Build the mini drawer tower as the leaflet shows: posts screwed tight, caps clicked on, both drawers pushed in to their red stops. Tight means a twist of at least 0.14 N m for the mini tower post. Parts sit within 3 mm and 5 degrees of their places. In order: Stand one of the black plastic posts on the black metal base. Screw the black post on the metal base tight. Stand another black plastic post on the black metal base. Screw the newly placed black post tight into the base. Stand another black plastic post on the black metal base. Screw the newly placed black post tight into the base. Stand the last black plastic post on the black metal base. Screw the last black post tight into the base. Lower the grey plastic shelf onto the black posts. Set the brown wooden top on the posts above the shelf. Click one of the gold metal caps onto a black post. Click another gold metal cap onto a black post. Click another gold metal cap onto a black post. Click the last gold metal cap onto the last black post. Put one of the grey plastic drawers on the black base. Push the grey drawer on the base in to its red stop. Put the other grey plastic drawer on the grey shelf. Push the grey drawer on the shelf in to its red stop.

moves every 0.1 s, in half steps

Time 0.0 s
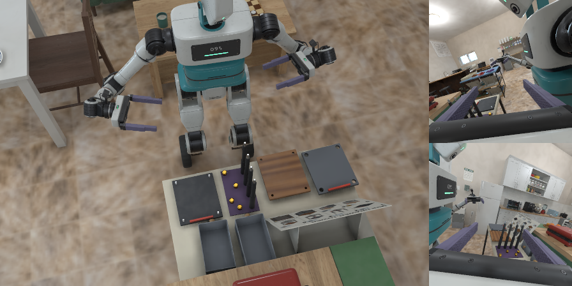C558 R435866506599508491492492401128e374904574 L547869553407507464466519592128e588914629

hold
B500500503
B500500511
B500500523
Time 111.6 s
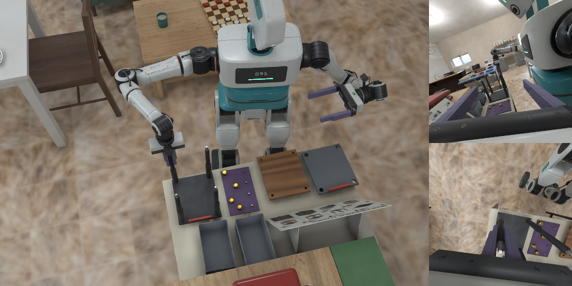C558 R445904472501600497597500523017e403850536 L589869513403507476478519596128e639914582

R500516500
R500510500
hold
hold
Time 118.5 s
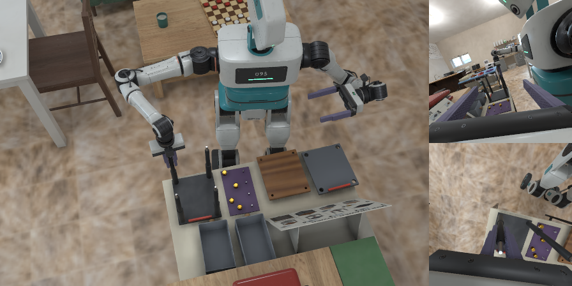C558 R445907472501600497596500529018e403850536 L589869513403507476478519596128e639914582

hold
R500500500500508500500
R500500500500548500500
R500500500500590500500e501494499
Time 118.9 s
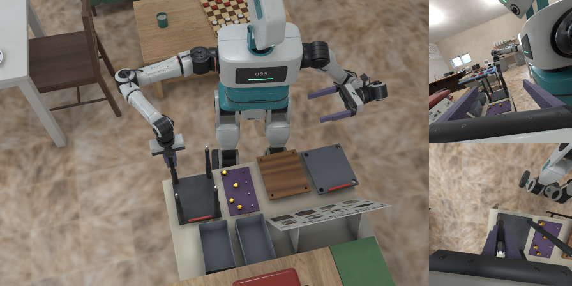C558 R445907472501600497599500514017e403850536 L589869513403507476478519596128e639914582

R499500501500608500500
R499500501500612500500
R499500501500614500500
R499500501500614500500
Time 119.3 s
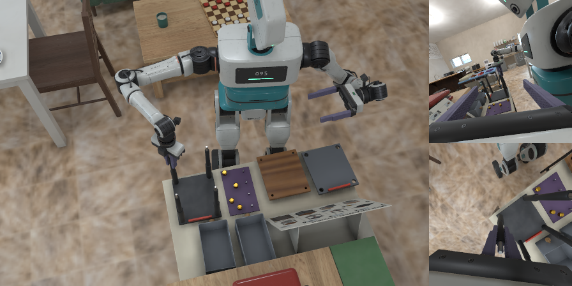C558 R444907472498600497576500435017e403850535 L589869513403507476478519596128e639914583

R499500501500612500500e503494495 Le501500499
R500500500500612500500
R500500500500614500500
R501500501500614500500
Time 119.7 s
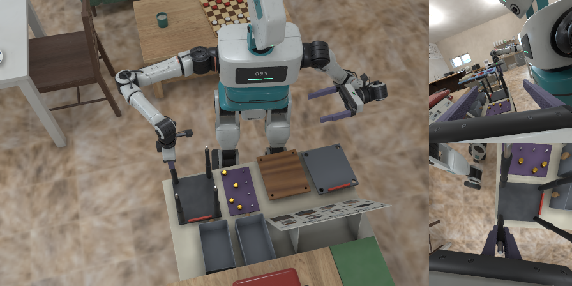C558 R444907472497600500501500400017e404849534 L589869513403507476478519596128e639914583

R501500501500612500500
R500500500500612500500
R500500500500612500500e501492501
R501500501500614500500
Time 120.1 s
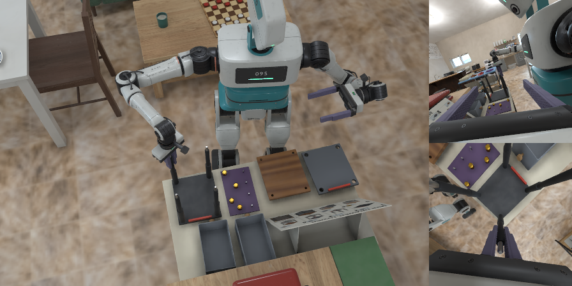C558 R444907473498600502425500434017e404849533 L589869513403507476478519596128e639914582

R501500501500614500500
R500500500500612500500
R500500500500612500500
R500500500500614500500
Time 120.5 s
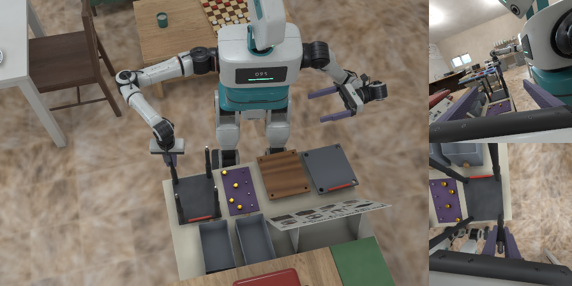C558 R444907473500600503400500503017e404849533 L589869513403507476478519596128e639914582

R500500500500614500500
R501500499500612500500
R501500499500612500500e498496507
R500500500500614500500
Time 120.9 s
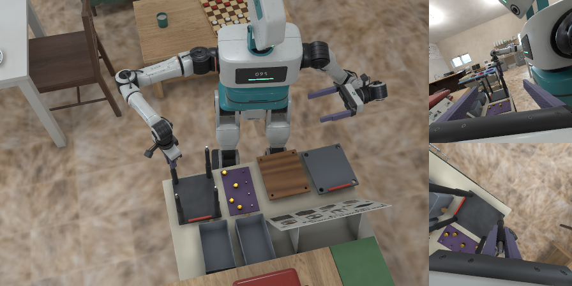C558 R445907473503600502446500584017e403849535 L589869513403507476478519596128e639914582

R500500500500614500500
R500500500500612500500
R500500500500612500500
R499500499500606500500e498494507
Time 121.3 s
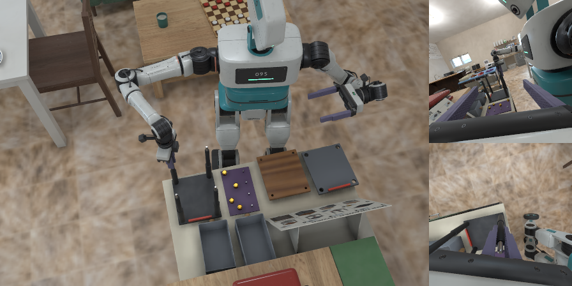C558 R445907472503600499528500596017e403849536 L589869513403507476478519596128e639914582

R500500500500566500500
R500500500500522500500
hold
hold
R500500500500500500510
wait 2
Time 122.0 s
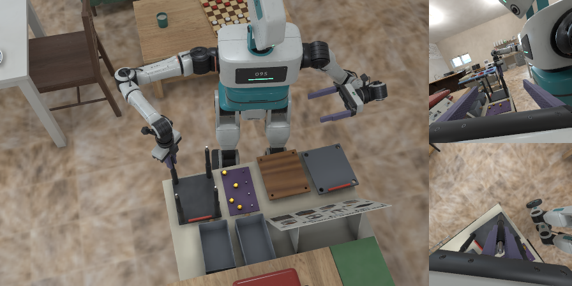C558 R445908472503600498555500584017e403849536 L589869513403507476478519596128e639914582

hold
hold
hold
R500500500500474500500
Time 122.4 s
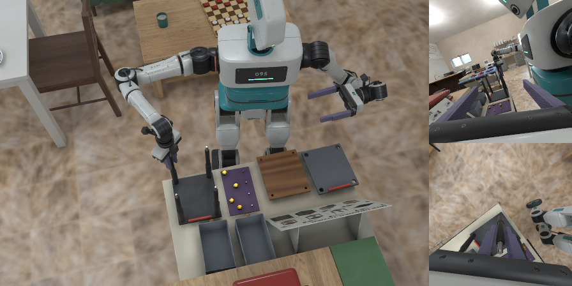C558 R445908472503600498555500584027e403849536 L589869513403507476478519596128e639914582

R500500500500428500500
R501500501500398500500
R500500503500390500500
R499500501500388500500
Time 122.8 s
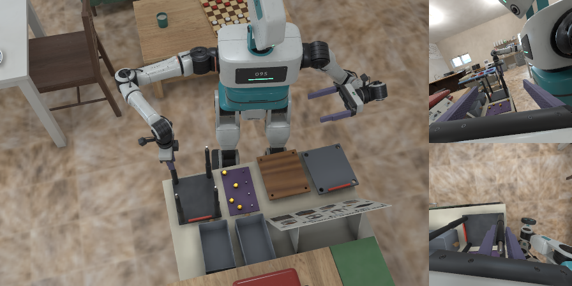C558 R445908473503600500491500600027e403849536 L589869513403507476478519596128e639914582

R500500500500386500500
R500500500500386500500e505492493
R499500501500388500500
R500498500500388500500
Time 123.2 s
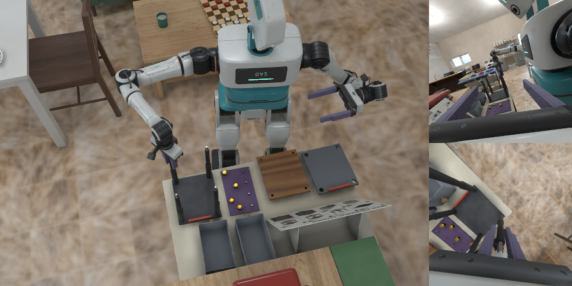C558 R445907473502600503418500558027e404848534 L589869513403507476478519596128e639915582

R499500501500388500500
R499500499500388500500
R499500499500386500500
R500500500500386500500
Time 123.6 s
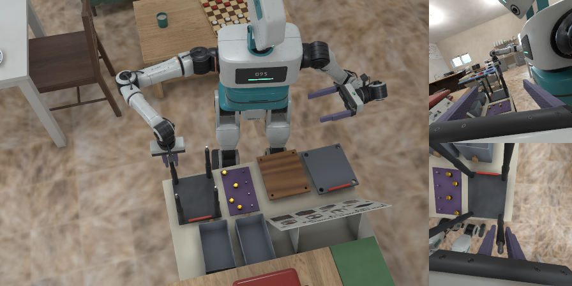C558 R444907473499600503403500476027e404849533 L589869513403507476478519596128e639915582

R499500501499388499500
R497500500499388499500e500498503
R499500499500388500500
R501500499500388500500
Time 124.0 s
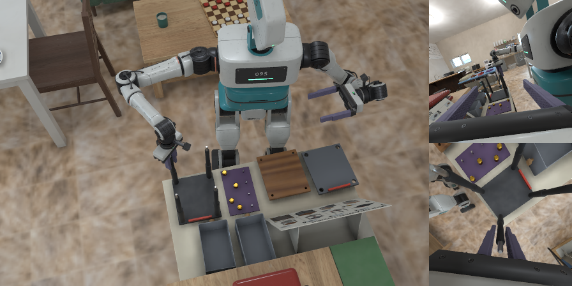C558 R444907473497600501445500416027e404849533 L589869513403507476478519596128e639914582

R500502500500388500500
R499500499500386500500e498496507
R501500499500386500500
R501500499500388500500
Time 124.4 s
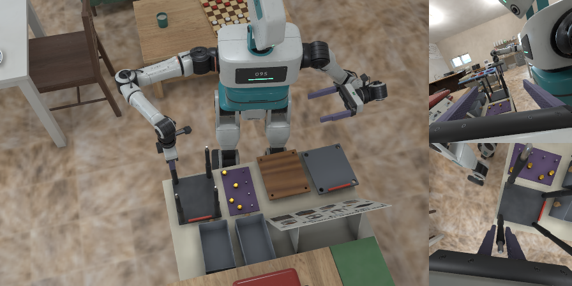C558 R444907472497600498538499408027e403849534 L589869513403507476478519596128e639914582

R500500500500388500500
R500500500500388500500
R500500500500388500500
R501500499500386500500
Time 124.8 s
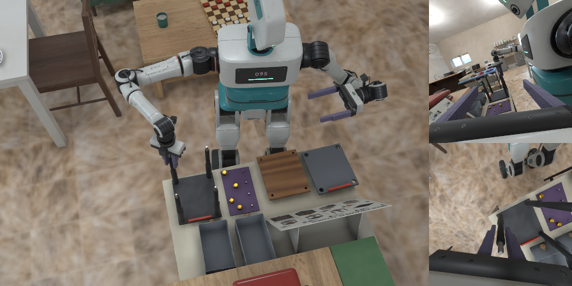C558 R444908472500600497595499468027e403850536 L589869513403507476478519596128e639914582

R501500499500386500500e500496503
R500500500500414500473
R500500500499460501500
hold
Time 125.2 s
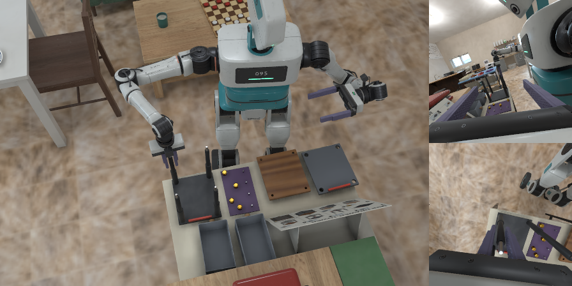C558 R445908472501600497596500528025e403850536 L589869513403507476478519596128e639914583

hold
R500500500500500500500
hold
R500500500500526500500
R500500500500572500500
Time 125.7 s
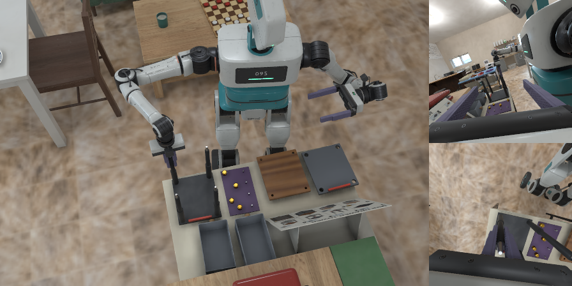C558 R445908472501600497598500521017e403850536 L589869513403507476478519596128e639914583

R500500500500602500500
R499500501500610500500
R499500501500612500500e502494496 Le501500499
R500500500500614500500
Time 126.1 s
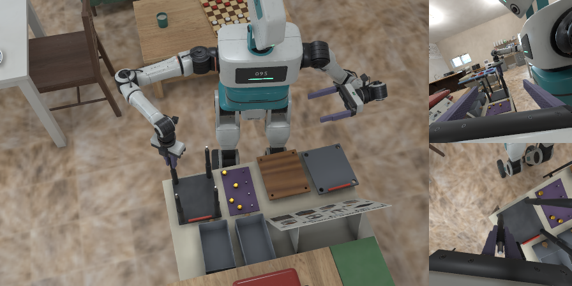C558 R444908472498600497583500444017e403849535 L589869513403507476478519596128e639914582

R500500500500614500500
R499500501500612500500
R499500501500612500500
R500500500500614500500
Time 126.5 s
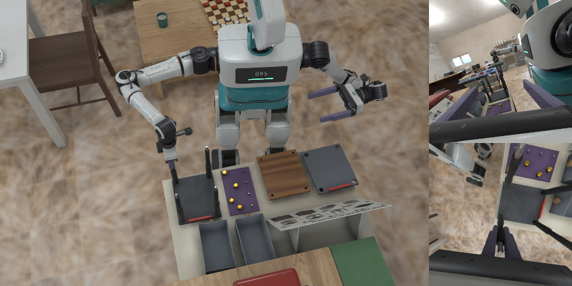C558 R444908472497600499522500402017e404850534 L589869513403507476478519596128e639914582

R500500500500614500500e503492497
R501500501499612499500
R501500501500612500500
R500500500500614500500
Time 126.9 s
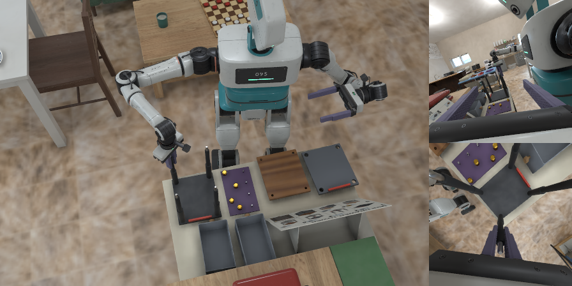C558 R444908473497600502432500426017e404849533 L589869513403507476478519596128e639914582

R500500500500614500500
R501500501500612500500
R501500501499612501500
R500500500500614500500
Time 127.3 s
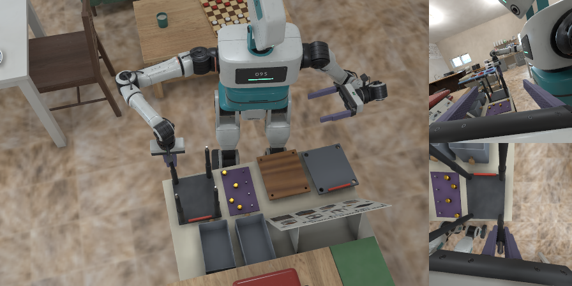C558 R445908473500600503400500493017e404849533 L589869513403507476478519596128e639914582

R500500500500614500500e498494507
R500500500499612501500
R501500499500612500500
R501500499500612500500
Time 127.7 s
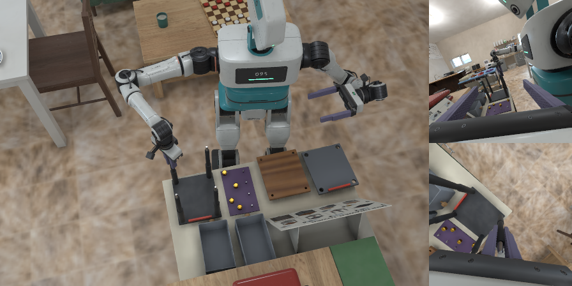C558 R445908473503600502437500578017e403849534 L589869513403507476478519596128e639914582

R500500500500614500500
R500500500500614500500
R500500500501612501500
R500500500500612500500e500494506
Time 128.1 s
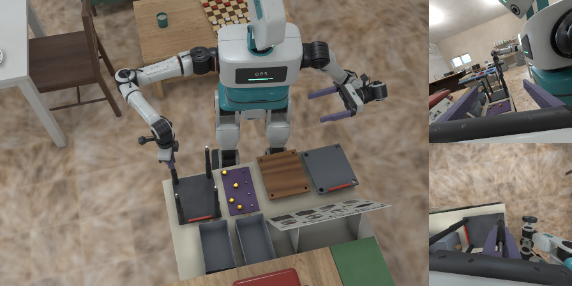C558 R445908472503600499518500598017e403850536 L589869513403507476478519596128e639914582

R500500500500588500500
R500500500501542501500
hold
hold
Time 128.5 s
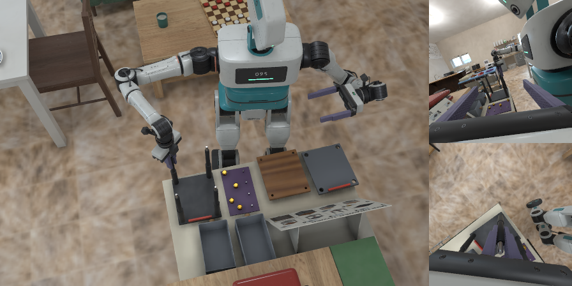C558 R445908472503600498555500584017e403849536 L589869513403507476478519596128e639914582

R500500500500500500510
hold
hold
hold
hold
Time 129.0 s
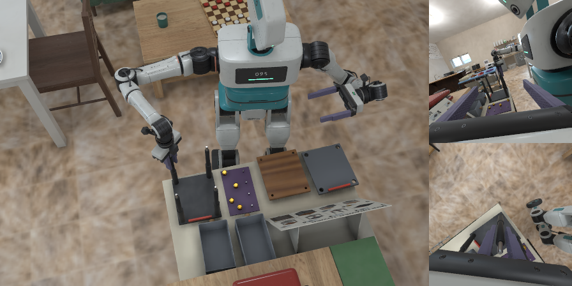C558 R445908472503600498555500583027e403849536 L589869513403507476478519596128e639914582

hold
R500500500500492500500
R500500500500456500500
R500500500500416500500
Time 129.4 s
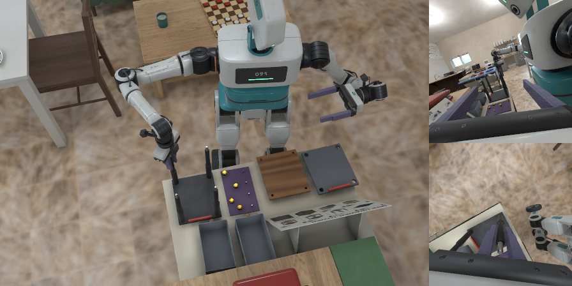C558 R445908472503600499534500594027e403849536 L589869513403507476478519596128e639914582

R500500500500398500500
R500500503501396501500
R500500503500394500500
R500500500500394500500e503496495
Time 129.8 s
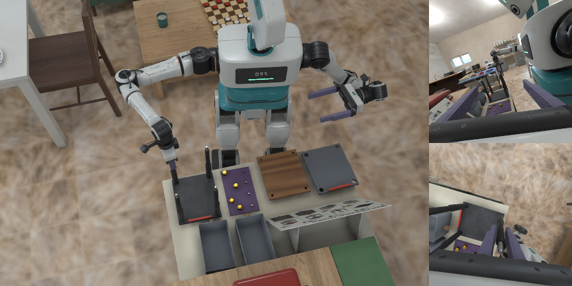C558 R445908473503600502456500590027e403850535 L589869513403507476478519596128e639914582

R499500501500394500500
R500498500500394500500
R499500501500396500500
R499500499500396500500
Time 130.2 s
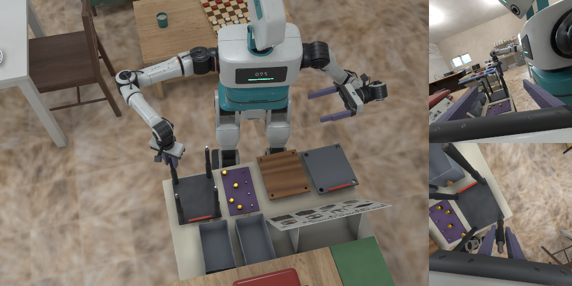C558 R445908473501600503405500531027e404849533 L589869513403507476478519596128e639914582

R500500500500394500500e500496500
R499500501500394500500
R497500500500396500500
R499502499500396500500
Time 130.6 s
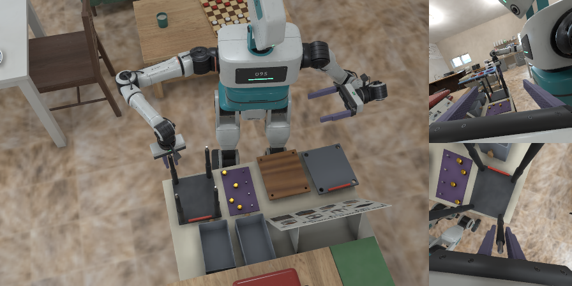C558 R444908473498600503411499454027e404849533 L589869513403507476478519596128e639914582

R501500499499394499500
R500500500500402500473
R499500501500440500500
R500500500500478500500
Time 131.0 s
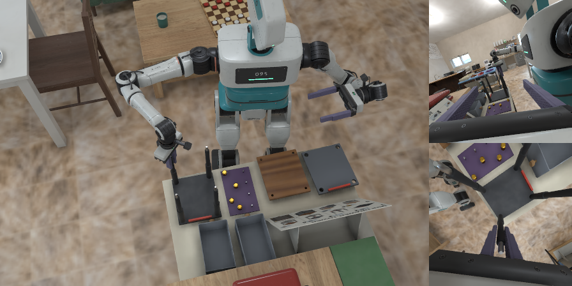C558 R444908473497600501451499413018e404850533 L589869513403507476478519596128e639914582

hold
R500500500500508500500
R500500500500546500500e500492503
R500500500500586500500
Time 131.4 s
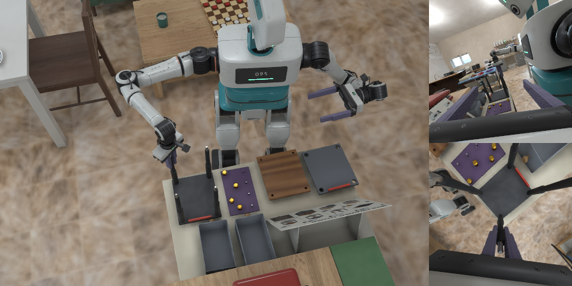C558 R444908473498600502432500427017e404849533 L589869513403507476478519596128e639914582

R500500500500602500500
R501500501500604500500
R500500500500606500500
R500500500500606500500
